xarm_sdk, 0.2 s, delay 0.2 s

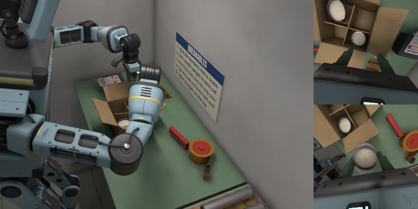R 449 -56 1033, -6 14 -99, 99 -12 -8, 65. L 432 233 992, -1 -4 -100, -21 98 -3, 72. Base. Camera 306 -920 1794, 16 76 -63, 98 -21 1
right.set_servo_cartesian([448.8, -55.9, 1033.2, -175.4, -7.6, 82.2])
right.set_gripper_position(502)
left.set_servo_cartesian([432.5, 233.0, 991.8, -178.0, -1.0, -168.0])
left.set_gripper_position(556)
base.move(0.0, 0.0, 0.0)

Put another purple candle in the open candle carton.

right.set_servo_cartesian([461.4, 38.6, 1025.2, -176.1, -5.6, 61.5])
right.set_gripper_position(457)
left.set_servo_cartesian([448.2, 291.2, 994.4, -175.8, -5.2, -140.2])
